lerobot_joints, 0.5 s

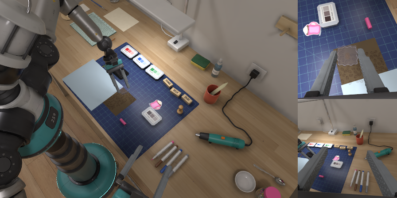R joints 34 50 0 115 -74 76 -10, 409 -136 416, 36 87 -34, 85 -45 -26, 80. L joints 43 104 -92 121 -47 21 -84, 248 299 95, 35 -51 -78, -82 -57 1, 42. Torso joints 250. Camera 406 -288 975, -3 52 -86, 100 5 0
{"right_j1.pos": 33.8, "right_j2.pos": 49.8, "right_j3.pos": 0.4, "right_j4.pos": 115.5, "right_j5.pos": -73.6, "right_j6.pos": 75.5, "right_j7.pos": -10.1, "right_grip.pos": 100, "left_j1.pos": 43.4, "left_j2.pos": 103.5, "left_j3.pos": -91.6, "left_j4.pos": 120.8, "left_j5.pos": -47.4, "left_j6.pos": 21.5, "left_j7.pos": -83.7, "left_grip.pos": 52, "t1.pos": 250.2}

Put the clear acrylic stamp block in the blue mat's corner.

{"right_j1.pos": 33.7, "right_j2.pos": 49.8, "right_j3.pos": 0.4, "right_j4.pos": 115.4, "right_j5.pos": -73.6, "right_j6.pos": 75.5, "right_j7.pos": -10.1, "right_grip.pos": 100, "left_j1.pos": 33.6, "left_j2.pos": 81.8, "left_j3.pos": -73.9, "left_j4.pos": 127.7, "left_j5.pos": -101.4, "left_j6.pos": 27.3, "left_j7.pos": -28.9, "left_grip.pos": 39, "t1.pos": 250.2}
